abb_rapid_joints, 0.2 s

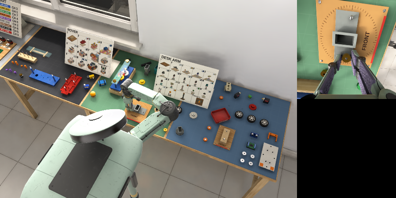R joints 39 105 -96 118 -79 78 160, 637 143 34, 1 0 -100, -99 -11 -1, 28. Torso joints 589. Base. Camera -279 -469 1669, 51 26 -82, 41 -91 -3
MoveAbsJ [39.3,105.0,-95.9,117.6,-79.5,77.6,160.0], vmax, fine, tool0;
g_MoveTo 27.8;
Set_torso [589.4];
Set_base [0.0,0.0,0.0];

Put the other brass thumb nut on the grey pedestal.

MoveAbsJ [39.7,106.1,-94.3,117.5,-77.8,78.6,159.6], vmax, fine, tool0;
Set_base [0.0,0.1,0.0];
